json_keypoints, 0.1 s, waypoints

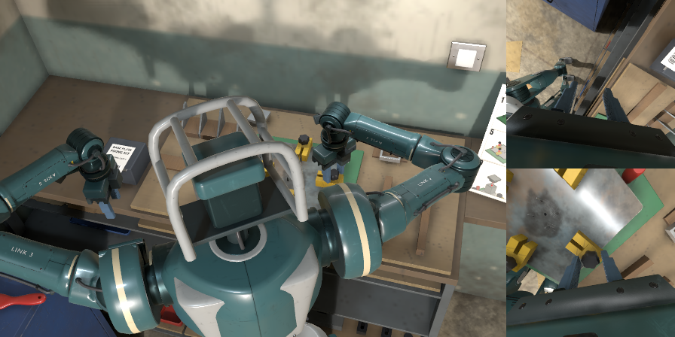R 398 -299 101, 0 0 -100, 41 -91 0, 38. L 366 265 221, 0 0 -100, 96 -27 0, 48. Base. Camera -535 24 1280, 65 -8 -76, -22 -97 -9
{"right": {"points": [397.0, -299.6, 220.9, 385.6, -272.9, 100.9, 409.7, -326.0, 100.9]}, "left": {"points": [366.0, 265.6, 341.3, 398.3, 256.0, 221.2, 333.0, 274.5, 221.4]}, "base": [0.0, 0.0, 0.000]}

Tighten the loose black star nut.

{"right": {"points": [397.6, -300.4, 220.6, 369.6, -292.8, 100.6, 426.1, -307.0, 100.6]}, "left": {"points": [365.1, 265.4, 341.9, 397.4, 256.1, 221.9, 331.9, 274.1, 222.0]}, "base": [0.0, 0.1, 0.000]}
